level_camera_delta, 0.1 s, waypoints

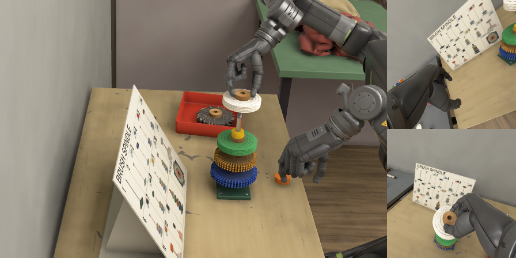R 165 737 1419, 3 87 -50, -100 0 -5, 21, tips 15 22 124, 15 71 125, 6 45 63, -10 43 56, -22 42 51. L 274 785 1128, 0 100 0, 100 0 5, 36, tips 15 -12 124, 15 -81 125, 6 -44 74, -10 -40 66, -22 -39 59. Base. Camera 1027, 3 51 86, 100 -6 0

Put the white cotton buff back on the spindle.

R500515500500500500485t501516497i502485496m500500500r500499500l501500500 L500500500500500501499t500500500i500501500m500500499r500500499l500499500 B500500500
